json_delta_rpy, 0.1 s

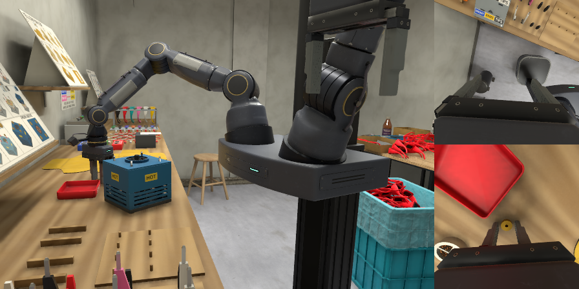R 502 -417 16, 0 0 -100, 50 -87 0, 35. L 299 438 343, 0 0 -100, 0 -100 0, 110. Base. Camera 654 744 337, -46 -87 -17, -88 47 2

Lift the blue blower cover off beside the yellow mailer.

{"right": {"position": {"x": -0.9, "y": 2.1, "z": 11.0}}}
